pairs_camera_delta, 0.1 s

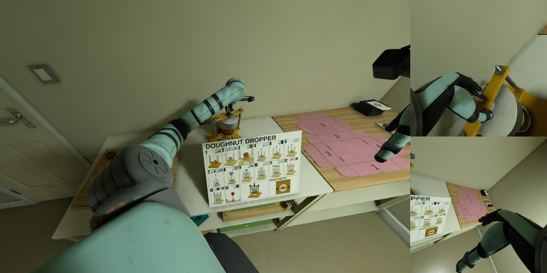R 306 7 226, 5 72 69, 79 -45 42, 81, tips 13 -10 103, 18 89 104, 3 90 105. L 133 -131 743, 6 72 69, 11 69 -72, 42, tips 13 -12 105, 17 -67 106, 3 -66 105. Base. Head 52 41. Camera 655, -4 -73 -69

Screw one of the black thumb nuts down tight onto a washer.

R: position x=+0 y=+0 z=+0 | L: position x=+0 y=-5 z=-4 grip=+1 thumb thumb_x=+0 thumb_y=+0 thumb_z=+0 index index_x=+0 index_y=+0 index_z=+0 middle middle_x=+0 middle_y=+0 middle_z=+0 | base forward=+0 left=+0 turn_left=+0.0
